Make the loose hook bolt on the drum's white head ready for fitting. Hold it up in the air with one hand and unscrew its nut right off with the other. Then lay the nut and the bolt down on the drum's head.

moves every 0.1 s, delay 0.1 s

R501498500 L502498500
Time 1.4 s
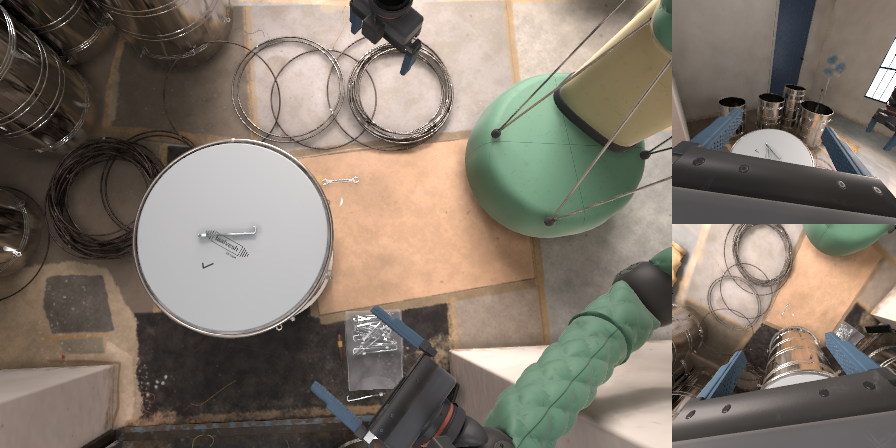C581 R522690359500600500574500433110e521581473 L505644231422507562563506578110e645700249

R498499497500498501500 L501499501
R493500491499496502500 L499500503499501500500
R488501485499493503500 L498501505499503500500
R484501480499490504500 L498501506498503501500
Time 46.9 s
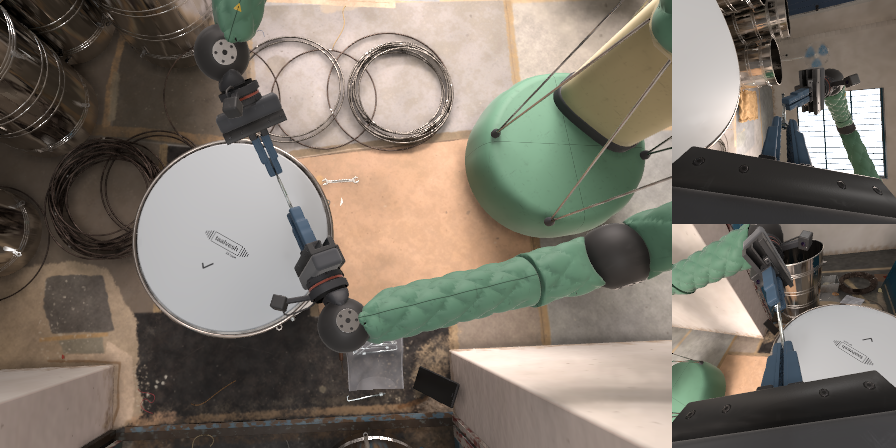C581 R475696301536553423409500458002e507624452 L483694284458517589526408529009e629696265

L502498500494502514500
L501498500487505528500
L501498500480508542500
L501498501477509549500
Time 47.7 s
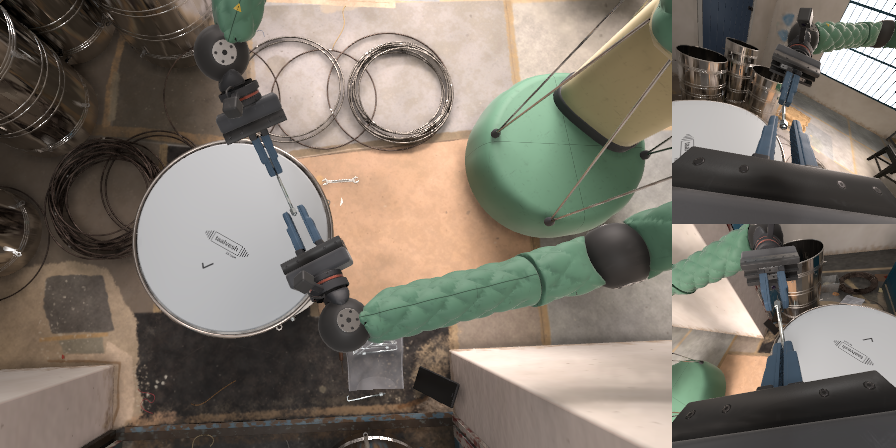C581 R475696301536553423409500458002e507623451 L483694284458516589591507541018e629696265

L501498501477509550500
L501498500477509550500
L502498500477509549500
L502497500477509550500
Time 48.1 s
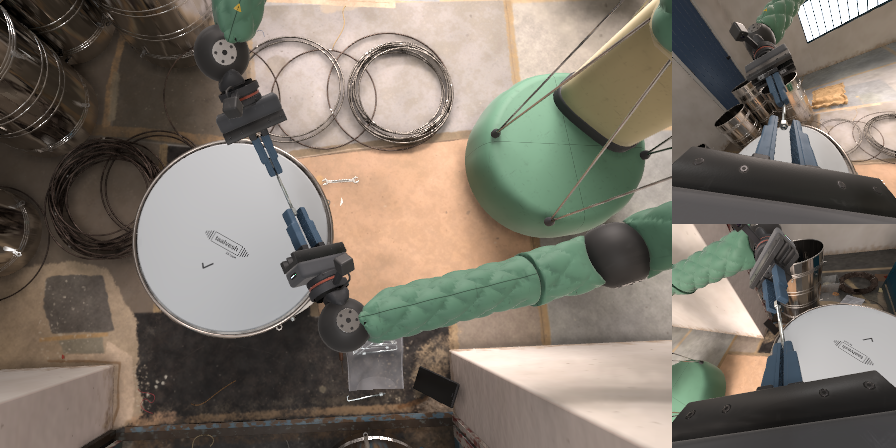C581 R475696301536553423409500458002e507624451 L483694284458516589561578515018e629696266

L502498500476509550500
L501498500476509550500
L501498500477510550500e494493497
L501498500477510550500
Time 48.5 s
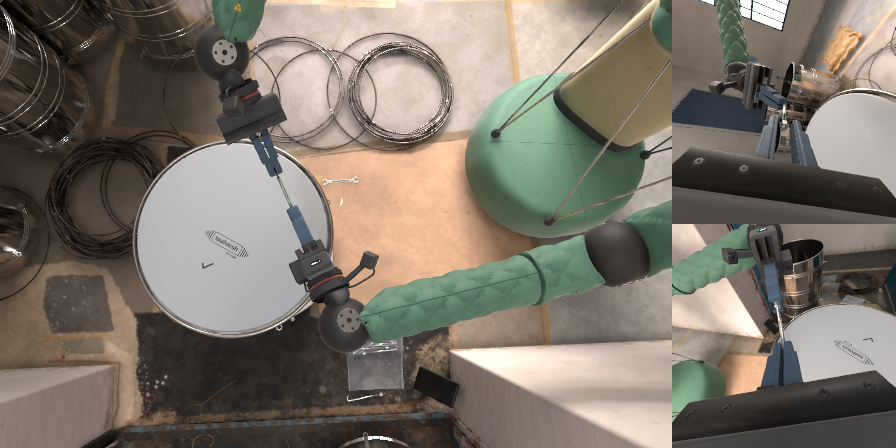C581 R475696301536553423409500458002e507624451 L483694284458516589491597478018e629696266

L501499500476509550500
L501498501476509551500
L502498500477509550500
L502498500477509550500
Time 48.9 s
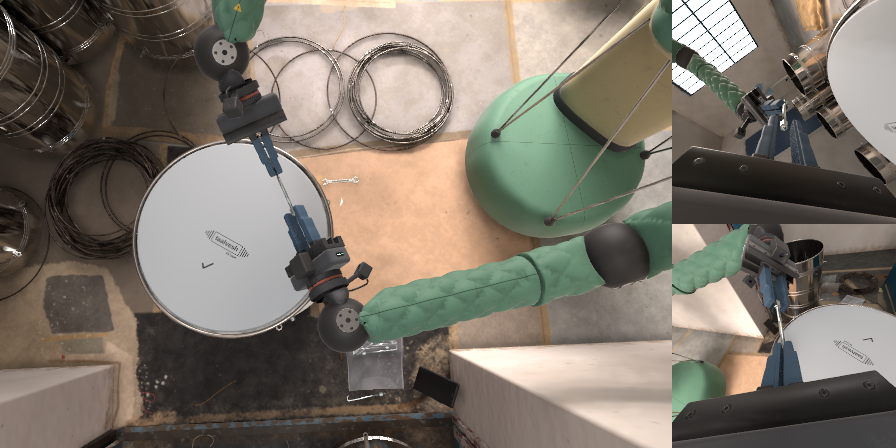C581 R475696301536553423409500458002e507624452 L483694284458516589427552456018e629696266

L501498500477509549500
L501498500476509551500
L501498500476509551500
L502498500476509550500e495494497
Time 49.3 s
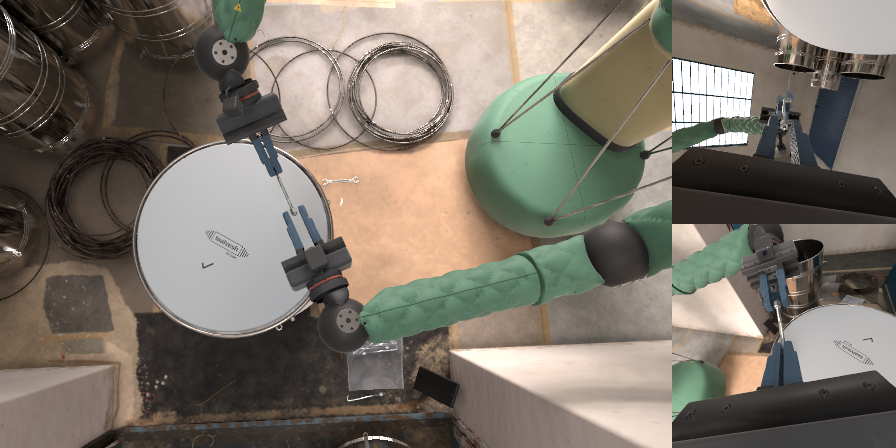C581 R475696301536553423409500458002e507624452 L483694284458516589411473463018e629696266

L501498500477509550500
L501498500477509550500
L501498501477509550500
L502498500476509550500
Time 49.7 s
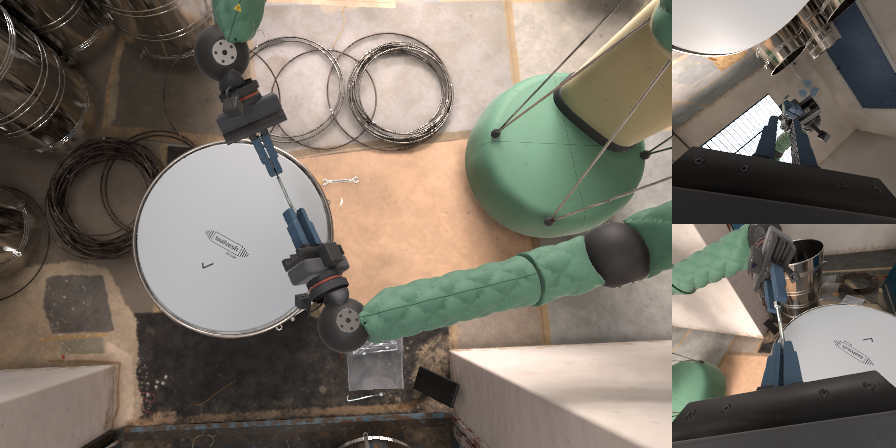C581 R475696301536553423409500458002e507624451 L483694284458516589453412494018e629696266

L502498500478509546488
hold
L501498500501500499500
L501499500513495474500
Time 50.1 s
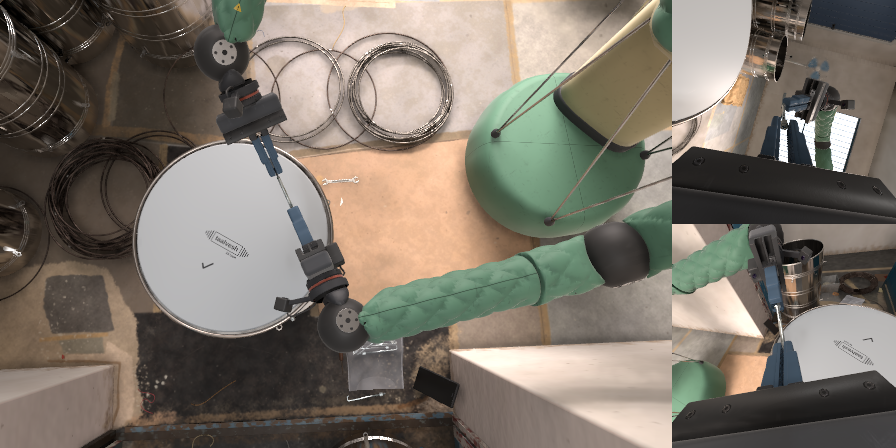C581 R475696301536553423409500458002e507624451 L483694284459517589488402513011e629695266

L501498500520492458500e496495498
L501498500522491452500
L502498500523491449500
L502498500523491450500
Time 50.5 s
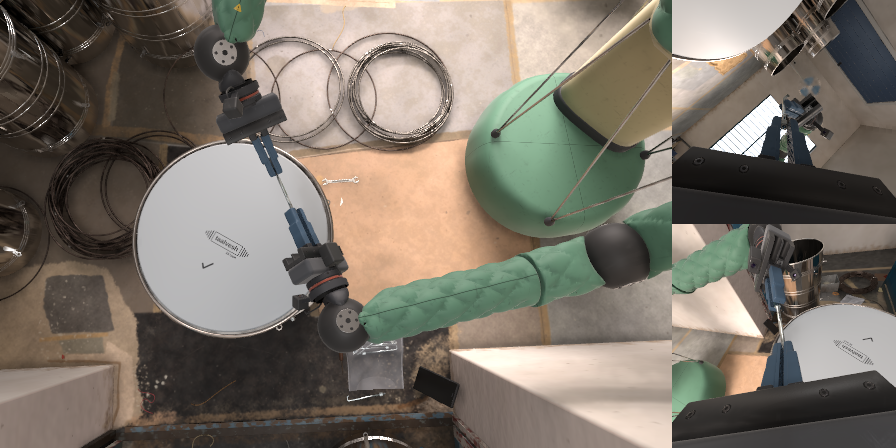C581 R475696301536553423409500458002e507624451 L483694284458516589429432480011e629696266

L501498500523491450500
L501498500523491450500
L502498500524491450500
L502499500524490449500e496495498
